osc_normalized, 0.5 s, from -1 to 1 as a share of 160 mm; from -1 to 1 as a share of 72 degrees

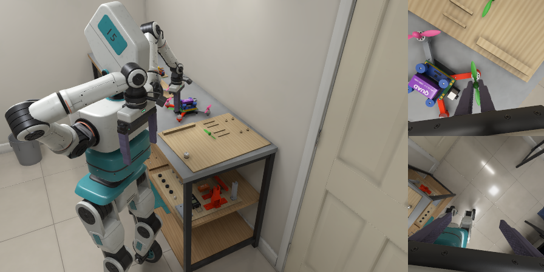R 318 -194 403, 0 0 -100, 0 -100 0, 128. L -37 610 91, 0 0 -100, 15 -99 0, 15. Base. Camera 881 -875 1020, -37 75 -54, 89 46 3

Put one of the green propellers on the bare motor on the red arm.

[0.000, 0.000, 0.000, 0.000, 0.000, 0.000, -1.00, 0.083, 0.007, -0.061, 0.000, 0.000, 0.000, 1.00, 0.000, 0.000, 0.000]
